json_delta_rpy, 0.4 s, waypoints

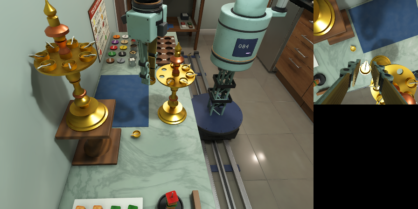R 593 -577 287, 1 -1 -100, -89 45 -2, 34. Camera 1197 -564 726, -71 2 -70, 3 100 1

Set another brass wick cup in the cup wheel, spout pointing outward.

{"arm": {"position": {"x": -76.6, "y": 30.6, "z": 15.2}, "rotation": {"roll": 0.6, "pitch": 0.8, "yaw": -8.2}, "grip": 0.00}}
